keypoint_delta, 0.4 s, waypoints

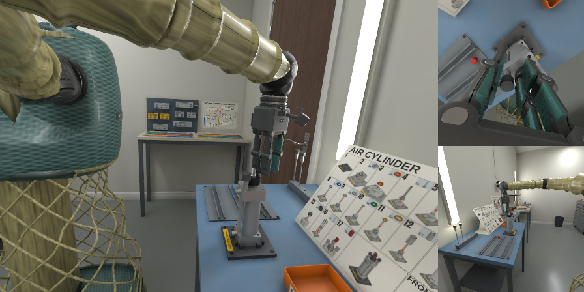R 129 156 489, -1 100 0, -73 -1 -69, 26. Base. Camera 376, 1 22 97, 100 -6 0

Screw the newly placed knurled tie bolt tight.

R504500508482500512518500489 B500500500
